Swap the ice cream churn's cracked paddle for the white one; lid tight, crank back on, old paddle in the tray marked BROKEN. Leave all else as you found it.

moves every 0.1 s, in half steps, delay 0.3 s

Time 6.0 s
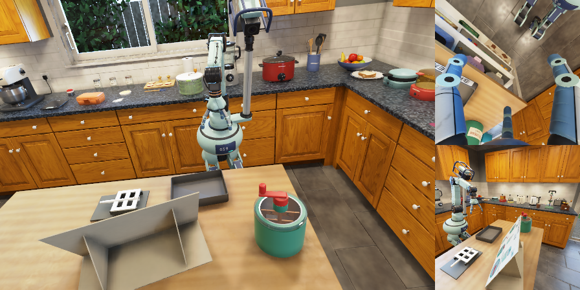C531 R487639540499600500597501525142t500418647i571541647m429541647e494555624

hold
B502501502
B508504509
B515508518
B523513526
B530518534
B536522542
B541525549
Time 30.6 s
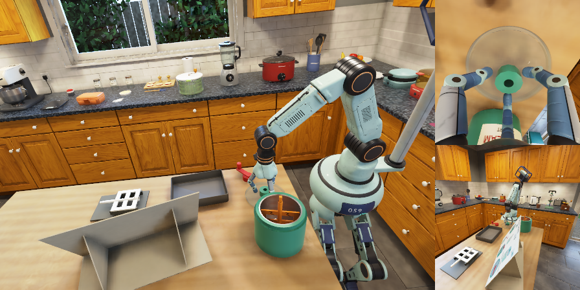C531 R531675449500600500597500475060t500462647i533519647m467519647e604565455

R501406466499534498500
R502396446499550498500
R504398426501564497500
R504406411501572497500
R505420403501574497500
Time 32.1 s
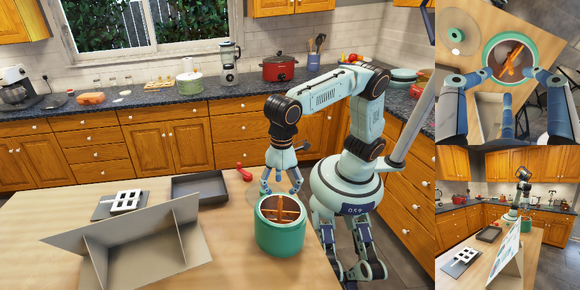C531 R534629399500600501486501401060t500462647i533519647m467519647e609567444

hold
hold
R500530500499502498500t500512500i489494500m510494500
R500558500
R499558498500502500500t500506500i495498500m505497500
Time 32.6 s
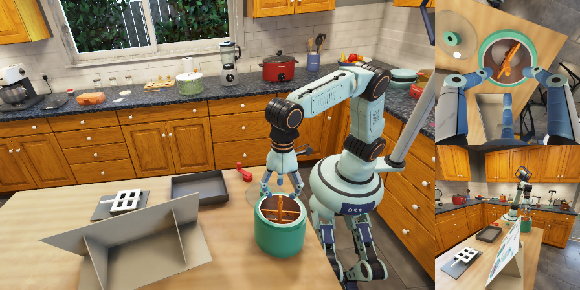C531 R535631398500600500482500402060t500462647i533519647m467519647e609567443

R501544497t500509497i488493496m512493496
R502532499500502500500t500502500i498499500m503498500
R500524500t500511497i487492495m513493495
R500514500t500517493i479488489m520488489
Rt500498501i503501501m497501501
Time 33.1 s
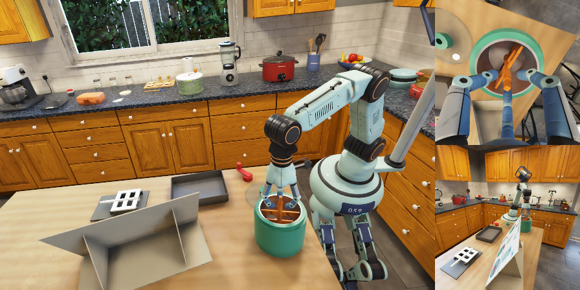C531 R535644397500600500480500402030t500476645i520511645m480512645e608568442

Ri509505504
Rt500489504i514508506m487508506
Rt500495502i507504503m494504503
Rt500504500i497498501m503499501
hold
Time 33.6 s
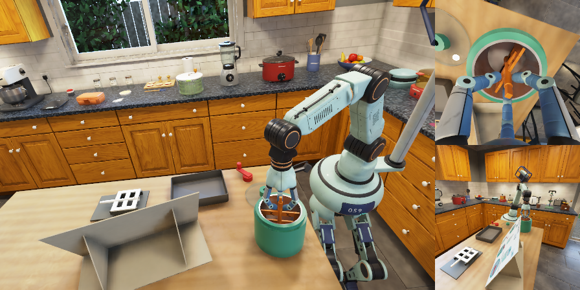C531 R535645397500600500480500402027t500477646i518510645m481510645e608568442

Rt500506499i494497499
Rt500505500i494497499m505497499
Rt500505500i495497499m505497499
Rt500504500i495497500m505497500
Rt500505500i496498500
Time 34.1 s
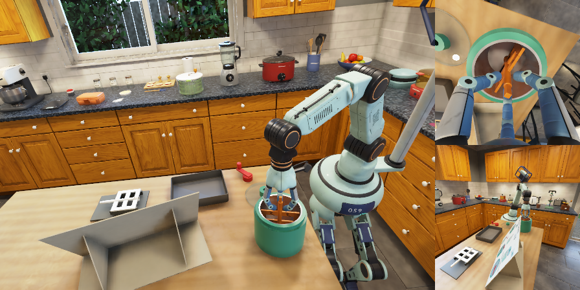C531 R535645397500600500480500402023t500481646i516510647m483510647e608568442

Rt500505500i496498500m504498500
Ri496497500m504497500
Rt500499500i500499500m505497500
Rt500504498i495497497m505497497
Rt500508496i490494494m509495494
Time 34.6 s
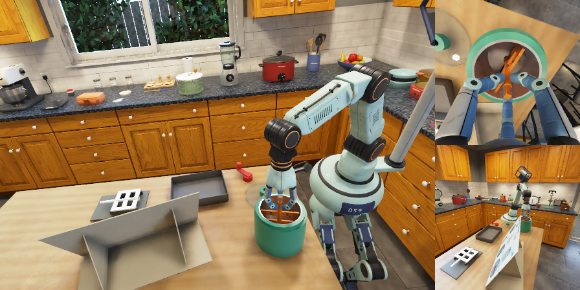C531 R535645397500600500480500402011t500487647i512507647m488507647e608568442

R500498500t500509496i489495494
R500480500
R500458500
R500438500
R497422499t500508496i490494494m509494495
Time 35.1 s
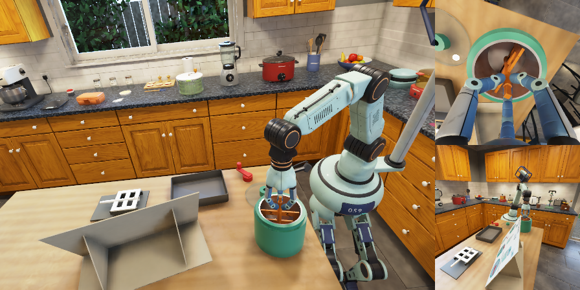C531 R535645397501600500480500402009t500487646i511506647m489506646e608568442

R497408499t500509496i489493493m511494494
R497400499t500510495i487492492m512493493
R500412500m513493492
R500432500i487492492
R500464500t500510495
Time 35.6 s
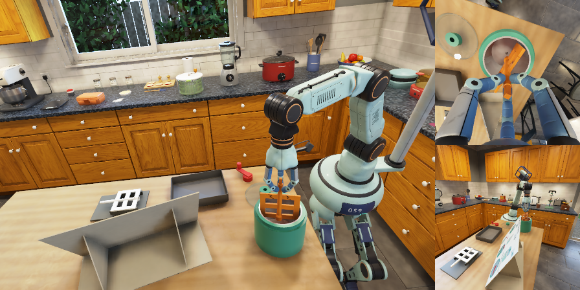C531 R534624397500600499479500402009t500487646i510506646m489506646e608567443

Rm512493493
R499500498
hold
hold
R492488527501506502500
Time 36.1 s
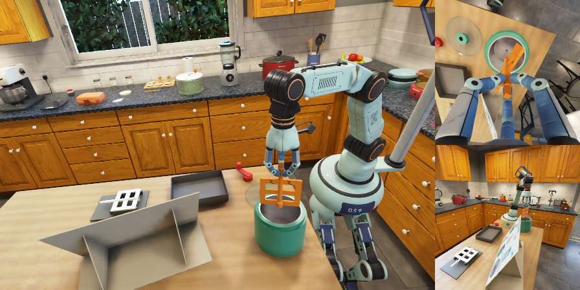C531 R535612397500600500479500402009t500488646i510506646m489506646e606568443

R482478555503514501500
R473488583502518499500
R467504599500520500500
R465514607500520500500
R465518610500518500500
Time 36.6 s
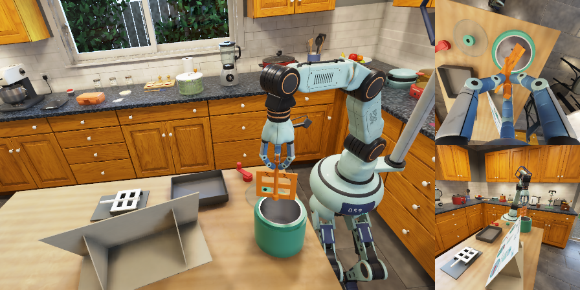C531 R531610408500600501471501404009t500488646i510506646m489506646e606567446

R463520611501516502500
R462520614501516502500
R465518607503514501500
R470516592503510501500
R475514574500506500500
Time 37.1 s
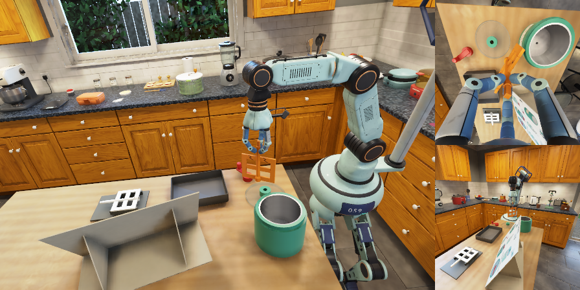C531 R521615439500600499455500411009t500488646i510506646m489506646e605564456

R482508553500504500500
R490504528
hold
R500500500
hold
